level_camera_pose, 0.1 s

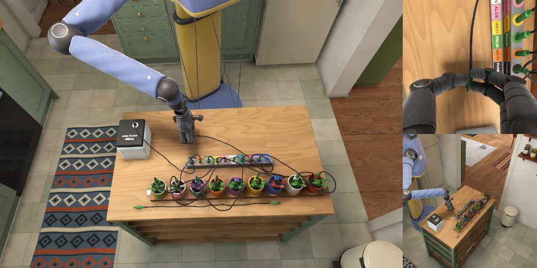R -96 1119 636, 15 99 -7, -14 -4 -99, 3, tips 0 -15 159, 15 9 160, -15 12 160. Base. Camera 2071, -4 87 50, 100 4 0
R476780409515599493486496401003t500500500i500500500m500500500 B500500500

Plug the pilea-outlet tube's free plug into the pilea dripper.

R482768402527595485487488402000t500522484i500482488m500480488
